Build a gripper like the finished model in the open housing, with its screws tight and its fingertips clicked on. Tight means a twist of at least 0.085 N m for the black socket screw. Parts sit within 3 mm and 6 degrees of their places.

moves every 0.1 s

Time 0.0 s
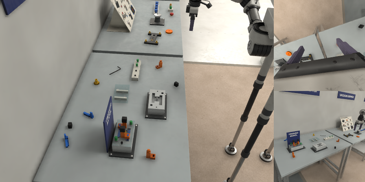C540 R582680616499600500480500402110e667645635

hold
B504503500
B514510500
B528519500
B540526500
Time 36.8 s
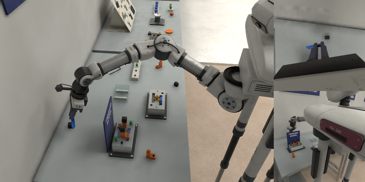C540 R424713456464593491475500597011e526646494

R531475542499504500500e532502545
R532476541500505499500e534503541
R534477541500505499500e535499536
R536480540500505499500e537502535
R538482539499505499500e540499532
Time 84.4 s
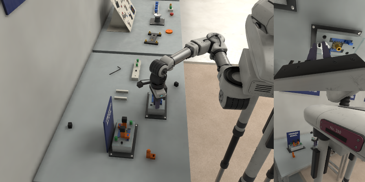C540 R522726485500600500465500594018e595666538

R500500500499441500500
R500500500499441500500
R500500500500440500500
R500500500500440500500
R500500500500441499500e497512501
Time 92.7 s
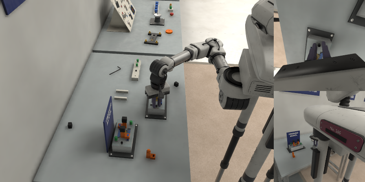C540 R522726485500600500410500455018e594673538

R500500500499440500500
R500500499499440500500
R500500500499441500500
R500500500500441500500
R500500500500440500500
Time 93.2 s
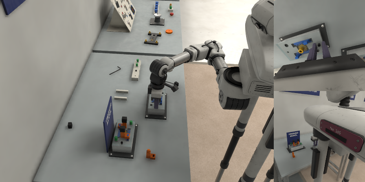C540 R522726485500600500493500400018e594676538

R500500500500444500500e497509499
R500500500500463499500
hold
hold
R500500500500500500482
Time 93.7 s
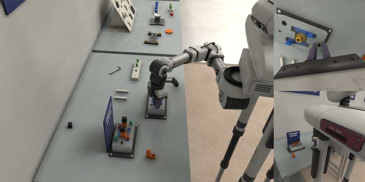C540 R522726485500600500545500411018e593679538

hold
hold
hold
hold
hold
R500500499500504500500
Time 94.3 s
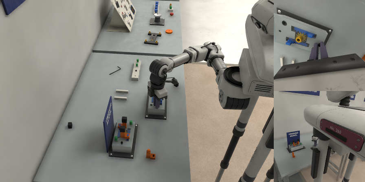C540 R522726485500600500545500411008e593679538

R500500499500523501500
R500500500500545501500
R500500500500557500500
R500500500500559500500
R500500499501559500500
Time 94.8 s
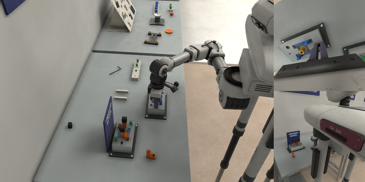C540 R522726485500600500476500403008e594676538

R500500499501560500500
R500500499501560500500e499496500
R500500499500560500500
R500500499500559501500
R500500499500559501500
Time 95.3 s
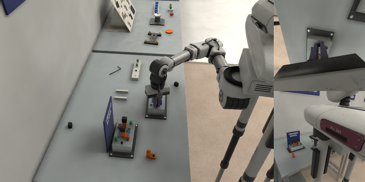C540 R522726485500600500402500482008e594673538

R500500499500559500500
R500500499500560500500
R499500499500560500500
R499500499501560500500
R499500499501560500500e500493500
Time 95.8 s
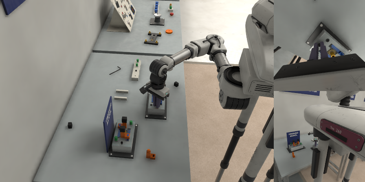C540 R522726485501600500435500576008e595668538

R499500499501560501500
R499500499500559501500
R499500500500559501500
R499500500500560501500
R499500500501560501500
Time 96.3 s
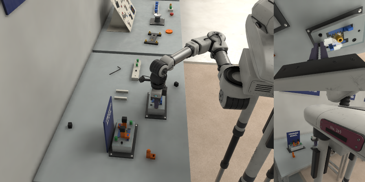C540 R522726485500600499533500594008e595663537

R499500500501560500500
R499500500501559500500e499490498
R499500500501560500500
R499500500501560500500
R499500500501560501500
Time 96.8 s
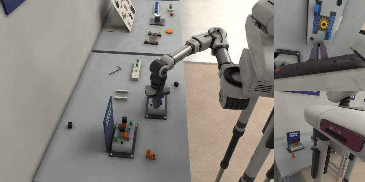C540 R522726484500600500598500519008e595657536

R499500501501559501500
R499500501500559501500e501489497
R499500501500556500515
R499500501500537500510
hold
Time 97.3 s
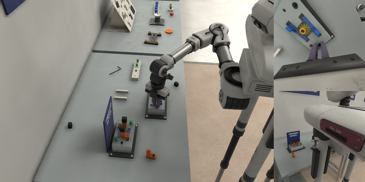C540 R522726485500600500580500440019e595651535

R500500500500503500500
hold
R500500500
hold
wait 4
R500500500500478500500
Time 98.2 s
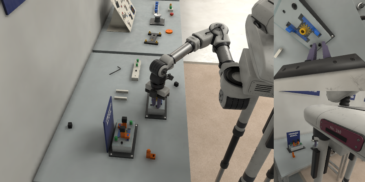C540 R522726485500600500580500439018e595651535

R500500500500456500500
R500500500500445500500
R500500500500445500500e500515504
R500500500500444500500
R500500499499444500500
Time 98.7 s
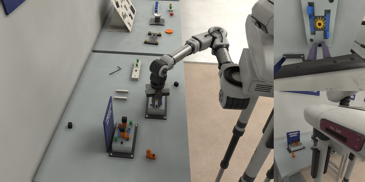C540 R522726485500600500598500521018e595657536

R500500500500444500500
R500500500500444500500
R500500500500444500500
R500500499500444499500e499512503
R500500500500444499500
